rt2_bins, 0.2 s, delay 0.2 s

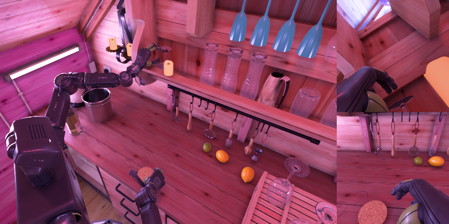R 396 -43 105, -9 61 -79, 97 22 6, 80, tips 15 -1 124, 23 94 125, 6 94 125, -10 40 66, -21 39 59. L 680 352 506, 95 25 -20, -19 -5 -98, 45, tips 15 -17 124, 23 -77 125, 6 -77 125, -10 -40 66, -21 -39 60. Camera 190 -561 1001, 39 64 -66, 85 -52 0

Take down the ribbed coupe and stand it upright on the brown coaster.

0 128 128 128 128 128 128 43 128 128 128 128 128 128 128 128 128 128 128 128 128 128 128 142 131 129 128 128 128 171 128 126 128 128 131 128 128 130 128 128 128 128 128 128 128
